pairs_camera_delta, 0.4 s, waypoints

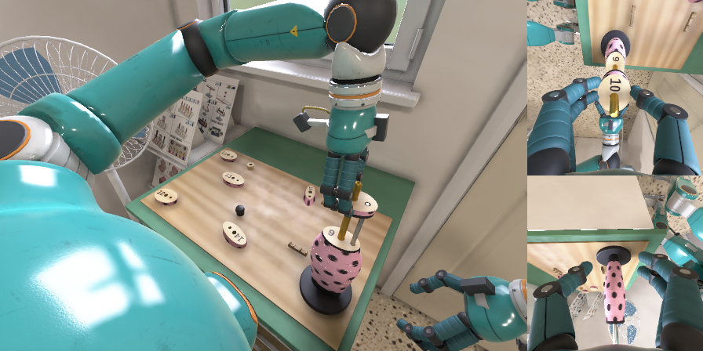R 265 232 413, -46 45 77, -56 52 -64, 64, tips 0 -41 145, 12 40 147, -12 40 147. L 135 30 376, 15 83 54, 58 -52 63, 40, tips 0 29 146, 12 -27 146, -12 -31 147. Base. Camera 564, -1 -78 -63

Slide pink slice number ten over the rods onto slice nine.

R: position x=+0 y=+0 z=+0 grip=+1 middle middle_x=+0 middle_y=+0 middle_z=+0 | L: position x=-1 y=+36 z=+30 rotation rx=-6.6 ry=+5.9 rz=-7.7 grip=-15 thumb thumb_x=+0 thumb_y=-8 thumb_z=-2 index index_x=+0 index_y=+6 index_z=-1 middle middle_x=+0 middle_y=+8 middle_z=-1 | base forward=+0 left=+0 turn_left=+0.0
